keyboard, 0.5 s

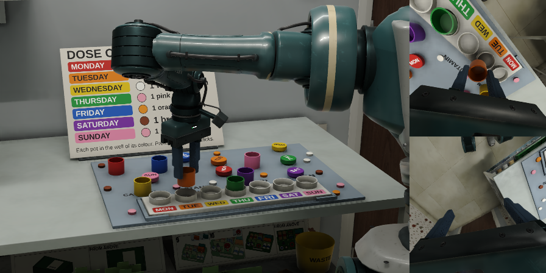R 583 402 1470, 0 100 0, -100 0 8, 110. L -37 562 1409, 0 100 1, -68 1 -74, 39. Base. Camera 641, 0 32 95, 100 -1 0

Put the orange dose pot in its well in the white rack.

L> a1 f1 s16 x3
